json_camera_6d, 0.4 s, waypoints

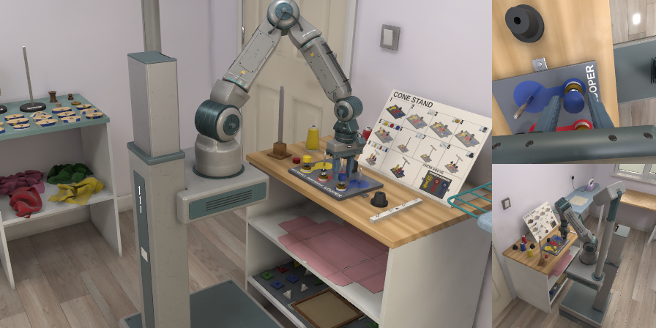R 312 35 1710, -2 92 39, -90 16 -41, 41. Base. Camera 1524, 1 -92 -39
{"arm": {"position": [0.312, 0.035, 1.710], "rotation": [0.442, 0.358, -0.823, -0.897, 0.160, -0.412], "gripper": 0.041}, "base": [0.000, 0.000, 0.000]}

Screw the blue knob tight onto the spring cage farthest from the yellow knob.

{"arm": {"position": [0.312, 0.035, 1.710], "rotation": [0.981, 0.094, -0.172, -0.195, 0.379, -0.904], "gripper": 0.041}, "base": [0.000, 0.000, 0.000]}
